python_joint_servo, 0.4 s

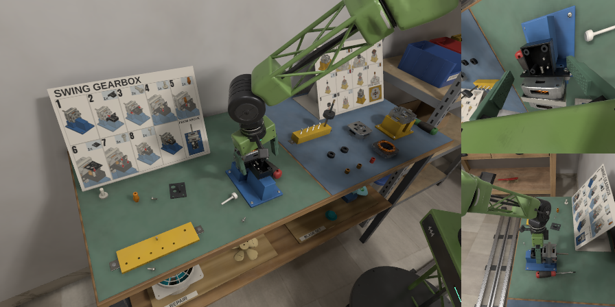R joints 3 33 104 -14 57 57, 764 -85 105, -24 -19 -95, 74 60 -31, 104. Torso joints 562. Base. Camera 794 536 680, 7 -74 -67, -98 -16 8
arm.servo_j([0.052, 0.580, 1.818, -0.248, 0.998, 1.001])
arm.gripper.move(0.104)
torso.move(0.562)
base.move(0.000, 0.000, 0.000)

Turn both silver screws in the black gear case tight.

arm.servo_j([0.077, 0.561, 1.866, -0.165, 0.856, 0.945])
base.move(0.000, 0.000, -0.002)
